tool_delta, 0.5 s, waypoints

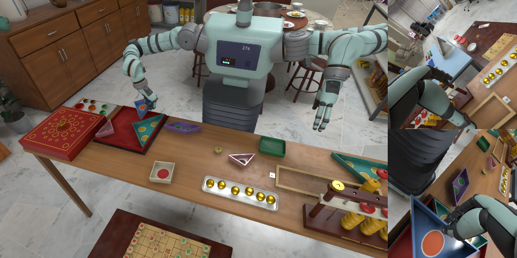R -221 623 800, -29 94 15, 85 33 -42, 0, tips 13 31 104, 18 43 105, 3 45 105. L 370 425 488, 0 100 0, 31 0 95, 81, tips 13 10 103, 18 -89 104, 3 -90 105. Base. Camera 727, -1 70 72, 100 1 0

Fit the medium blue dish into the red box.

R469396551501523563499t501509497i499494498m500498499 L500500500500500500500 B500500500
